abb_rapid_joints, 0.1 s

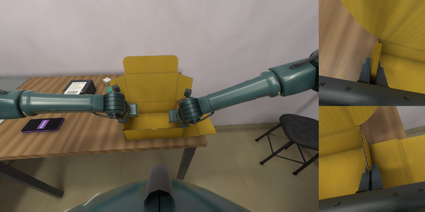R joints 101 25 -126 111 -130 58 -79, 491 -88 23, 53 4 -85, 7 -100 0, 3. L joints 84 39 -103 112 -135 72 -91, 505 143 35, 53 4 -85, 8 -100 1, 9. Torso joints 344. Base. Head 0 44. Camera 111 0 475, 72 0 -69, 0 -100 0
T_ROB_R: MoveAbsJ [100.6,25.0,-125.7,111.4,-130.2,57.9,-79.3], vmax, fine, tool0;
T_ROB_R: g_MoveTo 2.6;
T_ROB_L: MoveAbsJ [83.8,39.4,-103.3,112.4,-134.5,72.2,-91.1], vmax, fine, tool0;
T_ROB_L: g_MoveTo 9.0;
Set_torso [343.5];
Set_base [0.0,0.0,0.0];
Set_head [0.0,44.0];

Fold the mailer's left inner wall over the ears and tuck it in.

T_ROB_R: MoveAbsJ [100.4,25.2,-126.0,111.5,-130.7,57.4,-79.4], vmax, fine, tool0;
T_ROB_R: g_MoveTo 0.0;
T_ROB_L: MoveAbsJ [83.8,38.8,-103.4,111.9,-134.5,72.8,-90.8], vmax, fine, tool0;
T_ROB_L: g_MoveTo 4.1;
Set_base [0.1,-0.1,0.0];
